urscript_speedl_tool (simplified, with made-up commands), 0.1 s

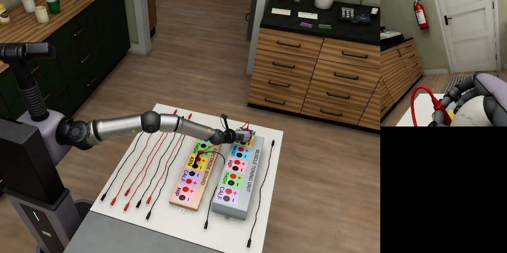R 275 1077 1092, 36 45 81, 92 -3 -39, 1, tips 16 29 90, 15 47 92, 6 38 53, -9 36 47. Base. Camera 1185, 0 69 72, 100 -1 0

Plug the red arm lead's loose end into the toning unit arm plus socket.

speedl(in_tool([-0.005, 0.002, 0.003, 0.02, 0.03, -0.02]), a=5)
rq_move(255)
set_thumb([0.000, 0.000, 0.000])
set_index([0.000, 0.000, 0.000])
set_middle([0.000, 0.000, 0.000])
set_ring([0.000, 0.000, 0.000])
set_base([0.000, 0.000, 0.00])
